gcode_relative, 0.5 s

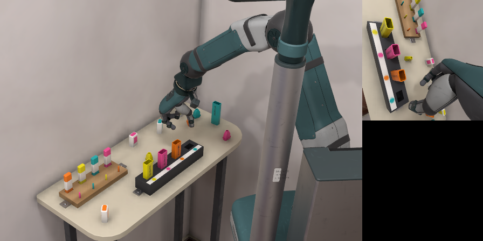R 493 286 118, 15 -40 -91, 32 89 -34, 26, tips 15 18 125, 15 75 126, 7 44 74. Base. Camera -905 455 1083, 82 -10 -56, -10 -99 3

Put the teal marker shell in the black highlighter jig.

G91 G1 X77.3 Y-59.3 Z7.9 A-13.1 B2.5 C29.0 S26.4
